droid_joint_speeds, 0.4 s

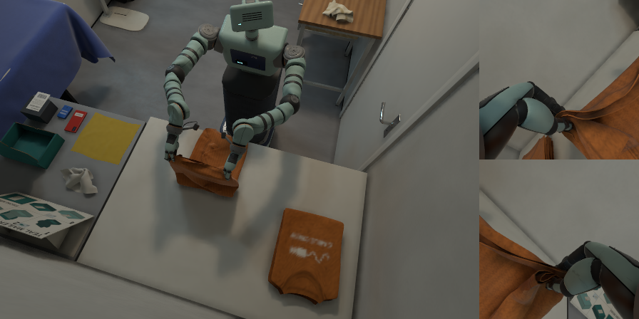R joints 102 34 -49 52 63 -76 60, 795 -123 250, 33 0 -94, 94 0 33, 0, tips 13 30 105, 17 42 106, 2 42 105. L joints 103 35 -54 51 66 -73 60, 797 123 250, 33 0 -94, -94 0 -33, 0, tips 13 -30 106, 18 -42 105, 6 -43 106. Torso joints 154. Base. Camera 1178 291 1315, -40 -13 -91, -32 95 1

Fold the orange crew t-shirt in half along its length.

[0.01, -0.03, 0.00, -0.07, 0.00, 0.04, -0.04, 1.00, 0.000, 0.000, 0.000, 0.000, 0.000, 0.000, 0.000, 0.000, 0.000, 0.01, -0.03, 0.00, -0.07, 0.00, 0.04, -0.05, 1.00, 0.000, 0.000, 0.000, 0.000, 0.000, 0.000, 0.000, 0.000, 0.000, 0.000, 0.131, 0.000, -0.004]
